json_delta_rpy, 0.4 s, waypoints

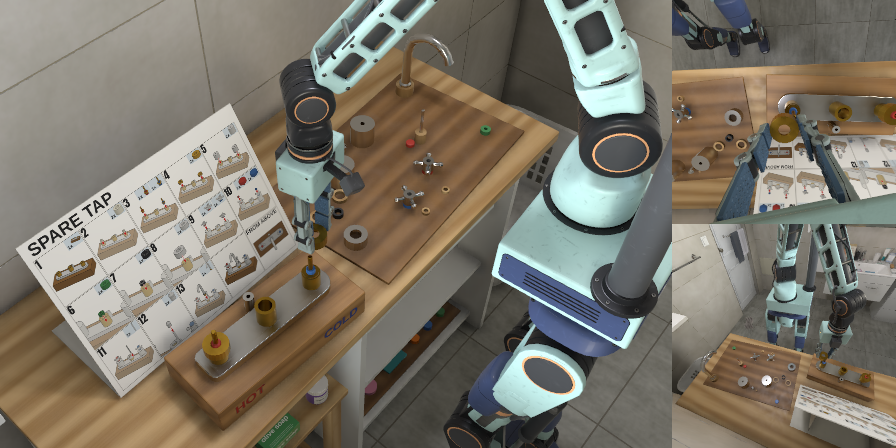R 359 270 198, 0 -1 -100, -16 99 -1, 41. Base. Camera -144 858 1126, 40 -51 -76, -79 -61 -1

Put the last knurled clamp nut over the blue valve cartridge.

{"arm": {"position": {"x": -4.2, "y": 16.5, "z": -16.2}, "rotation": {"roll": 0.6, "pitch": 0.2, "yaw": 1.2}, "grip": 0.22}, "base": {"forward": 0.0, "left": 0.1, "turn_left": 0.0}}
